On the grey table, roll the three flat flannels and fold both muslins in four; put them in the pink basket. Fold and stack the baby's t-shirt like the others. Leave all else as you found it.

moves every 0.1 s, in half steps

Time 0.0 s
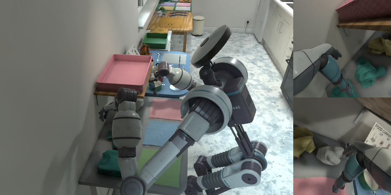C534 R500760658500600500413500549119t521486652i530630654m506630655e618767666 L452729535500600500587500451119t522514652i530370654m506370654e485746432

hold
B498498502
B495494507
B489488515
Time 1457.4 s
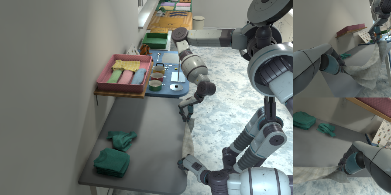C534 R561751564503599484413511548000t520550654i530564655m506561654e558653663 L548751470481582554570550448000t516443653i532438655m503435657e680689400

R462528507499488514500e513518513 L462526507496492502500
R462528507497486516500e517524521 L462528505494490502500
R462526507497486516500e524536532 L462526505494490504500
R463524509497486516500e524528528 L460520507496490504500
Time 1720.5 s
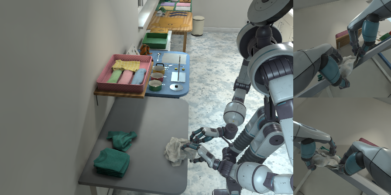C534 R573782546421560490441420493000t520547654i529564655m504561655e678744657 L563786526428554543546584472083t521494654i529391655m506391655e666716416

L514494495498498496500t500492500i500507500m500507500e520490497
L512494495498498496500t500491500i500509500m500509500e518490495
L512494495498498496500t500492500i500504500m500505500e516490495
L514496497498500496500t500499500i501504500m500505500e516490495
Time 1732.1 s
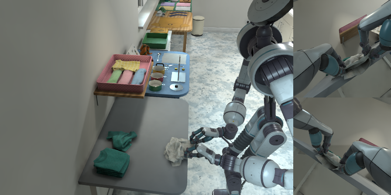C534 R573782546420560490441420493000t521547654i529564655m505562655e677744656 L560780519428562531557578476000t519449654i531438655m504439655e680714418

R494494502502500496500 L492482503495498490500
R490488503502500496500 L490474505493498486500
R492486503500500496500 L492470505493500484500
R492486503500500496500e493496509 L492472503493500484500
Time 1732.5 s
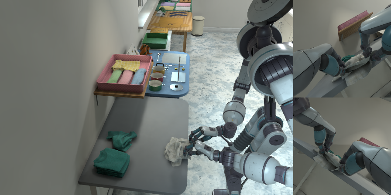C534 R571780546422562491439421492000t521547654i529564655m505562655e677744656 L559776520433569528564572473000t519449654i531438655m504439655e684714420

R490488503500500494500 L492472505493500484500
R488488503502500494500 L486472507495500488500e509506509
R490490503 L484474507497500490500e475498486
R490490503502500496500 L480478507497500492500e448490466
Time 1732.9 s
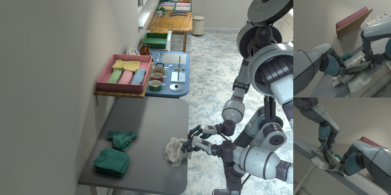C534 R570778546424565491436424492000t521547654i529564655m505562655e676744657 L557771521440576526570565470000t519449654i531438655m504439655e686715422

R488488501500500496500 L480478507495500490500e433484457
R488490501500500496500 L482482507495500490500e427482457
R490492503500498496500 L482482507495500490500
R490490503502498496500 L480480507495500492500
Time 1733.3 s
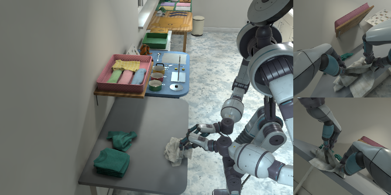C534 R567776546426567491434426492000t521547654i529564655m505562655e675744657 L553768523445580524574560469000t519449654i531438655m504439655e672712414

R490488503502500496500 L480480507495500490500
R490488501500500496500 L482482507495500490500
R490490503500500496500 L482482507495500490500
R488492503 L480482507497500492500
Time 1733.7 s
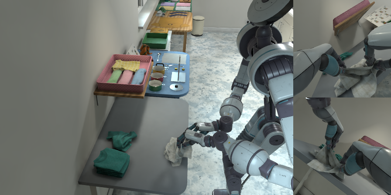C534 R565774547428569491432428491000t521547654i529564655m505562655e674744658 L550764524451584521577554467000t519449654i531438655m504439655e660710409

R490494503500500498500 L478482507497500492500
R490494503500500498500 L476482506495500492500
R492496503500500496500 L474482506495498492500
R492496501 L474482506497498492500
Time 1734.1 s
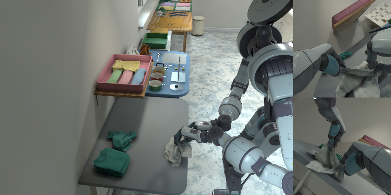C534 R563773547429570491430429492000t521547654i529564655m505562655e673744657 L546761526455588519580548465000t519449654i531438655m504439655e650709407

R492496503502500498500 L474482506497500492500
R492496503502500498500 L474480506495500492500
R492498503 L474480506495500492500
R496500502500498498500 L480484503
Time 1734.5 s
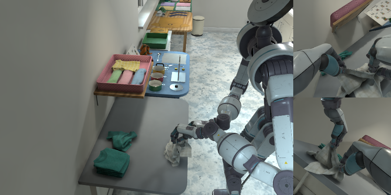C534 R561771547430571492430430492000t521548654i529566656m505562655e672744657 L542758527461591517583542464000t519449654i531438655m504439655e641708407

hold
R504504504
R504504502502500498500
R504504502
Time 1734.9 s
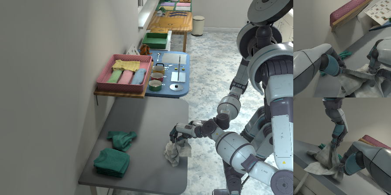C534 R561771547431571491429430491000t522548654i529567656m505562655e672744657 L542758528462591516583542464000t519449654i531438655m504439655e639708407

Ri499473488
hold
L494496496
hold
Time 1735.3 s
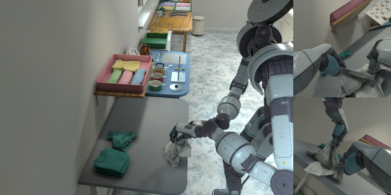C534 R560771547431572492429430491000t523549653i532567656m505562655e672744657 L541758528462591516583542464000t519449654i531438655m504439655e639708407

hold
hold
hold
hold
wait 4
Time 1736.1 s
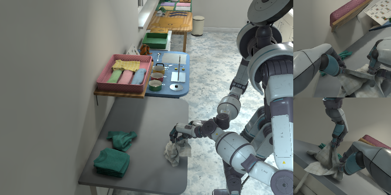C534 R560771547431572491429430491000t523550653i532568656m505562655e672744657 L541758528462591516583542464000t519449654i531438655m504439655e639708407

hold
hold
hold
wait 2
R508506501500500502500 L496506496502498506500e508502501
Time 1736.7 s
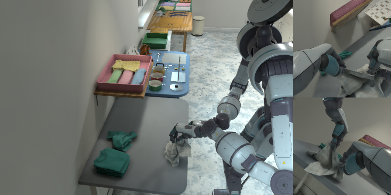C534 R560771547431572491429430491000t523550653i532568656m505562655e672744657 L541758528462591517583542464000t519449654i531438655m504439655e639708407

R510510501 L500516494503498510500e524508504
R514514501500500504500 L502522494505500512500e539514509
R514512501 L504522494505500512500e545516511
R514510501500500504500 L502524494505500512500
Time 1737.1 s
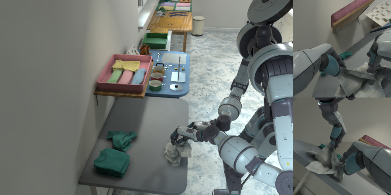C534 R562773547429570491431428492000t523550653i532568656m505562655e673744657 L542762527456587520580548466000t519449654i531438655m504439655e645710409

R514510501 L502524494503498512500
R514512499500498504500 L502526494505498512500
R514510499 L504526494505500512500
R514510501500500504500 L504526494505500512500
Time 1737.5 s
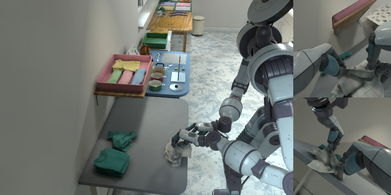C534 R564775547427568491432427492000t523550653i532568656m505562655e674744657 L543767527450584522577555467000t519449654i531438655m504439655e655714412

R514510501500500504500 L504524494503500512500
R514512499 L506524494503498512500
R512512499500498504500 L505524492503498512500
R514512499 L505524492505500510500e563526542
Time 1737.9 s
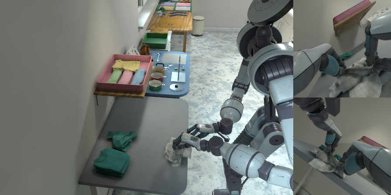C534 R566777546425566491435425492000t523550653i532567656m505562655e675744657 L544772526444579524573561469000t519449654i531438655m504439655e667719419

R514512501500500504500 L506526494503500510500e563528548
R514512499 L506524494503498512500e572532561
R514510499500500504500 L507526491503498510500e579532571
R516510501 L511518489e557516546
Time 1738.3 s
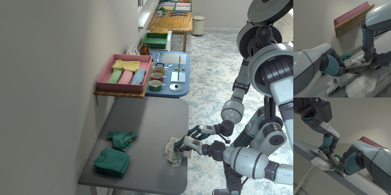C534 R568778546424564491437423492000t523550653i532568656m505562655e676744656 L546776525439575526569566471000t519449654i531438655m504439655e680724429

R516510501500498504500 L515510489500500500500e533500516
R516510499 L515504487498498498500e518490495
R514508499500500502500 L515502487498498498500e511488491
R516510499500500502500 L517502489
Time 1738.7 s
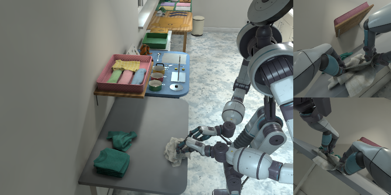C534 R570780546422563491438422492000t523550653i532567656m505562655e677744656 L550777523441576526570565470000t519449654i531438655m504439655e685723430

R516510501500500504500 L519502491498500498500
R512508501 L517502491498500496500
R508504501 L517502491496500494500
R506502500500498502500 L517502491495498492500
